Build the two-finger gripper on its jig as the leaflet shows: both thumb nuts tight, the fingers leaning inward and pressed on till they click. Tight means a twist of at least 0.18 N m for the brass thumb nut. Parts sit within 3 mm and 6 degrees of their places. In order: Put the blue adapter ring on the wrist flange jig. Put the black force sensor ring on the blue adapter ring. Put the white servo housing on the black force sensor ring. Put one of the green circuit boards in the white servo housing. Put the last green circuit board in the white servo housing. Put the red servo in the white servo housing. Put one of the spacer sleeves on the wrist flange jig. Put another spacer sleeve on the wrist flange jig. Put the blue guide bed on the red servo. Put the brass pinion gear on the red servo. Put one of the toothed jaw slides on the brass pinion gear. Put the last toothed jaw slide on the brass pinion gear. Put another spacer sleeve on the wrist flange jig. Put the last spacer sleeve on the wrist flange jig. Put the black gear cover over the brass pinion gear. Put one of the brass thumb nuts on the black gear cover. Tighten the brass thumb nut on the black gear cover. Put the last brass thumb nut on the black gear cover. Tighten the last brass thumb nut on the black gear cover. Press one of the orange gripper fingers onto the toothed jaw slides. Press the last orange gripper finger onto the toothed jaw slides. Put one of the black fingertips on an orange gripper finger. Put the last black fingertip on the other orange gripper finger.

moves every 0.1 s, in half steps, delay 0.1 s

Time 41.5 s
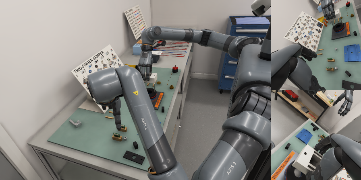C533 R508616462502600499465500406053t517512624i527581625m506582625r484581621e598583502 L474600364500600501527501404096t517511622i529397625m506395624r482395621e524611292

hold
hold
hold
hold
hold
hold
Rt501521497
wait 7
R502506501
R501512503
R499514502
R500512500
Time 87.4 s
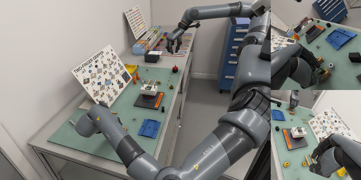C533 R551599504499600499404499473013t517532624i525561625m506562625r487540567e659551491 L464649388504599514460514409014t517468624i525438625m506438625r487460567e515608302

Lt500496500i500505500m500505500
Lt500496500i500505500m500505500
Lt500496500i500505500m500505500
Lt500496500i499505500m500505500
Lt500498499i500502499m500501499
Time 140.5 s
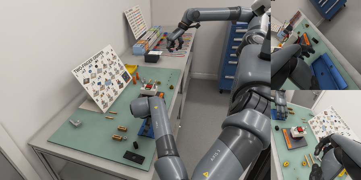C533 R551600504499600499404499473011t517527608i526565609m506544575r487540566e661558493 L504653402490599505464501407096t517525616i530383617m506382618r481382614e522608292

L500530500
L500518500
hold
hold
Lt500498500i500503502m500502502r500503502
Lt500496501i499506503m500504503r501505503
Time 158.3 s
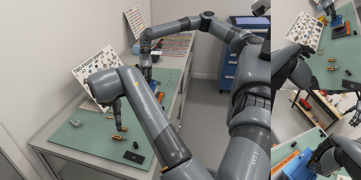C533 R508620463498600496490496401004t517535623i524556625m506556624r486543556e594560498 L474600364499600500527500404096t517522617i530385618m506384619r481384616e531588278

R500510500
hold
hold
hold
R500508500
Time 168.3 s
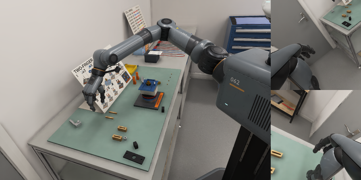C533 R439622409499600498438498421032t517514624i527581625m506544575r487540567e529560469 L540600255499600499593500463096t517522617i530385618m506384619r481384616e643588248

R419550521499520502500t500499500i500499500m500500501r500499500e449514458
R417550520499520502500t500501500i500501500m500500501r500500501e447520452
R416548517500520504500r500500501e449524449
R422546518500520504500
R432540516498516504500
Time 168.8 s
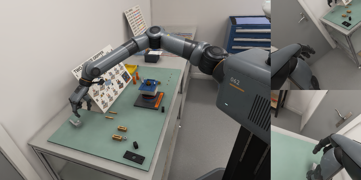C533 R417635414498600497425496434030t517515624i526578625m506544575r487540567e515566456 L540600255499600499593500463096t517522617i530385618m506384619r481384616e643588248

R447532514499512502500
R462522510
R480510504501504503500
hold
hold
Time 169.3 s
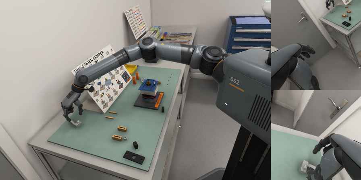C533 R406642416497600497420496440030t517515624i526578625m506544575r487540567e510572449 L540600255500600499593500463096t517522617i530385618m506384619r481384616e643588248

R501498503500500500500
R499500502
hold
R501502498
R501516498
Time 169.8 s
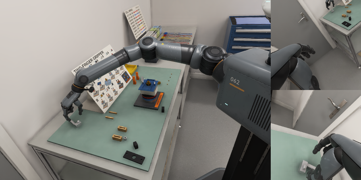C533 R406642417497600497420495440030t517515624i526578625m506544575r487540567e510572449 L540600255500600499593500463096t517522617i530385618m506384619r481384616e643588248

R500532500
R500542500
R500542500
R500538500
R500530500
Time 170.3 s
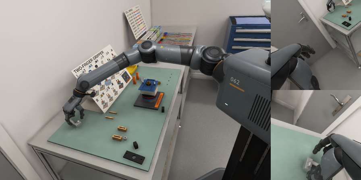C533 R406650416497600497420495440030t517515624i526578625m506544575r487540567e509577448 L540600255499600499593500463096t517522617i530385618m506384619r481384616e643588248

R501516498
hold
hold
hold
Rt500505500i499495500
hold
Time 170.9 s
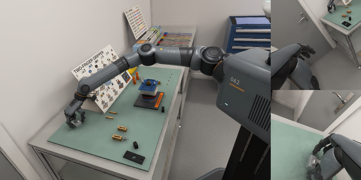C533 R406654416496600497420495440028t517516624i526576625m506544575r487540567e508579447 L540600255499600499593500463096t517522617i530385618m506384619r481384616e643588248

R500500500500498500500t500505500i499495500
Rt500504500i499495500
Rt500504500i499495500
Rt500504500i499495500
Rt500505500i499494500
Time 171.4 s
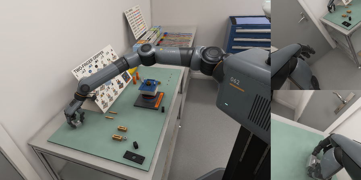C533 R406654416497600497420495440018t517522624i525569625m506544575r487540567e508579447 L540600255499600499593500463096t517522617i530385618m506384619r481384616e643588248

Rt500503499i500497499
Rt501509498i499490497m500500498r500500498
Rt502516496i499484495m500500497r500500497
R500494500t502519495i499483494m500500497r500500497
R500482500t502519495i498482494m500500497r500500497
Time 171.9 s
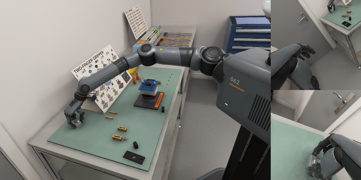C533 R406654416497600497420495440015t516524623i525566625m506544573r487540565e508579447 L540600255500600499593500463096t517522617i530385618m506384619r481384616e643588248

R500468500m500500497r500500497
R502460501t504518496m500500497r500500497e506472505
R502458501t505518496m500500497r500500497
R500462500
R500476500m500500497r500501497
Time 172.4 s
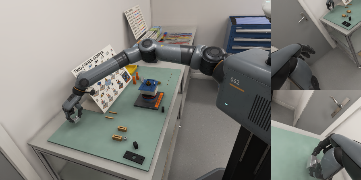C533 R406644416496600497420495440015t515524623i525566625m506544568r487540560e510574448 L540600255500600499593500463096t517522617i530385618m506384619r481384616e643588248

hold
R500498500m500500497r500501498
hold
R500498500
R510490498t505519495m500501499r500501499
R528476493500496500500
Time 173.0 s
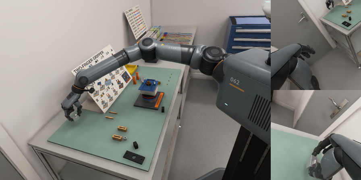C533 R406643416497600497420495440015t515524623i525566625m506544564r487542557e510572449 L540600255500600499593500463096t517522617i530385618m506384619r481384616e643588248

R547462490500490500500
R564448487500486500500
R575438483501484498500
R580434481501482498500
R581432479501480498500
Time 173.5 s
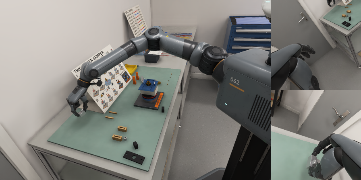C533 R422630413497600497428496431015t516524623i525566625m506545564r486543556e522562463 L540600255500600499593500463096t517522617i530385618m506384619r481384616e643588248

R581432479501480498500
R582432482502480496500
R582432482500480496500
R581432479499478497500
R581434479501478498500
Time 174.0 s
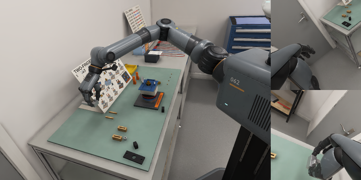C533 R444612408498600497442497419015t516524623i525566625m506545564r486543556e536557474 L540600255500600499593500463096t517522617i530385618m506384619r481384616e643588248

R580432481502480496500
R580432481502480496500
R578434482502480496500
R573438482501482498500
R562448486501486498500
